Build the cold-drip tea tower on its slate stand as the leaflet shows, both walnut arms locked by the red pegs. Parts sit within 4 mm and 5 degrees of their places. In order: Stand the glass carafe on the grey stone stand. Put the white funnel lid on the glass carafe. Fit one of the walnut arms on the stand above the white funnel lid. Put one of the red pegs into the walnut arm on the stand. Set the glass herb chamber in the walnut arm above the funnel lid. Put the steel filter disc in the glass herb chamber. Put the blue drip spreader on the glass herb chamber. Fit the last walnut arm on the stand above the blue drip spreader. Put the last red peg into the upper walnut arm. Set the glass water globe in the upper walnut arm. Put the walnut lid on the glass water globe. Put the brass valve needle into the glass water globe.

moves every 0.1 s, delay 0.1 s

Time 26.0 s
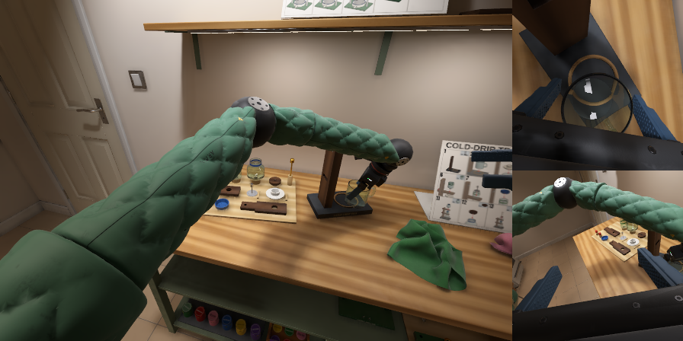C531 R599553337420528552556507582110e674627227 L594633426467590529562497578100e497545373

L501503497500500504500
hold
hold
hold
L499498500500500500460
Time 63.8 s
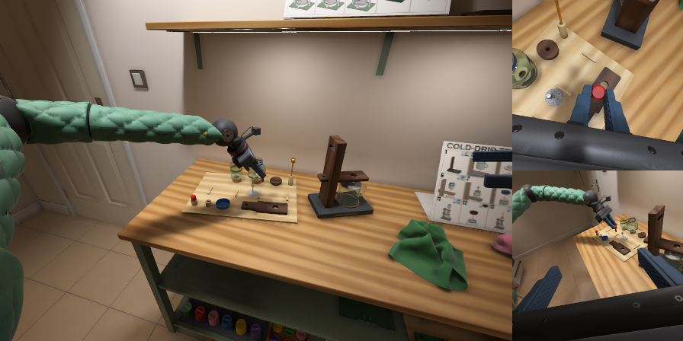C531 R600553337420528552556507582110e675627227 L509611425557581515526500403019e366539359

L557484497500507500500e552493529
L557485497501507499500e551493526
L558484497501506499500
L555487497500505500500
L548488497
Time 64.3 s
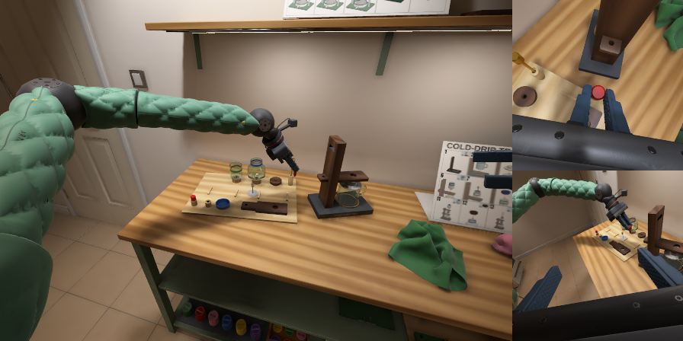C531 R600553337420528552556507582110e675628226 L539604424558581508514500401019e389534371

L534492498
L517494499501500499500
hold
L498498499
hold
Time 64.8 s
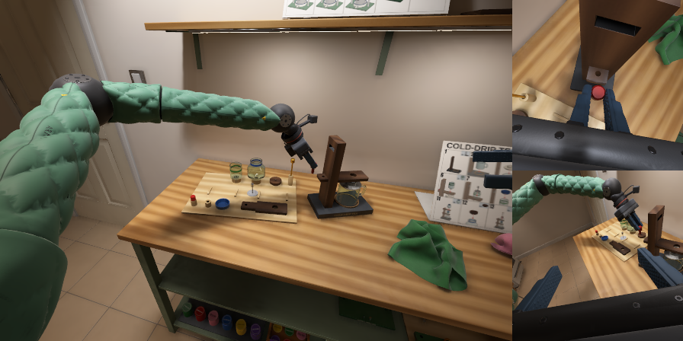C531 R600553337420528552556507582110e675627226 L551602424558581508512500401019e402533376

hold
hold
L498499500
L497500500
Le505502502
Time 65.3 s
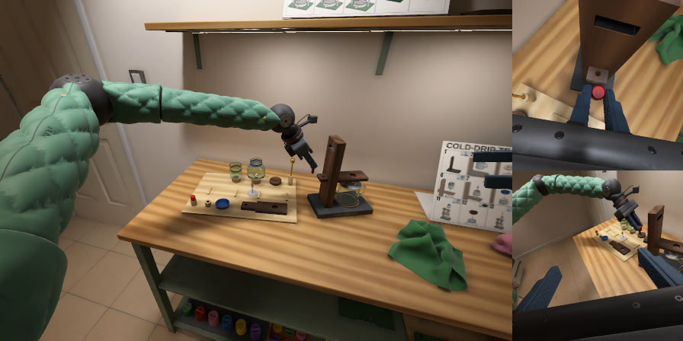C531 R600553337420528552556507582110e675628226 L551602424558581508512500401019e402533376

hold
hold
hold
L510498501
L520499502499501500500
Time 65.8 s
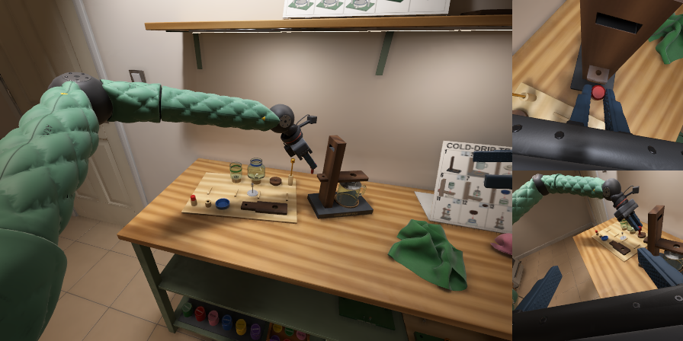C531 R600553337420528552556507582110e675627226 L551602424558581508512501401019e402532376

L527501502
L524503503500500500500
L516506502
L505508500
L499510499
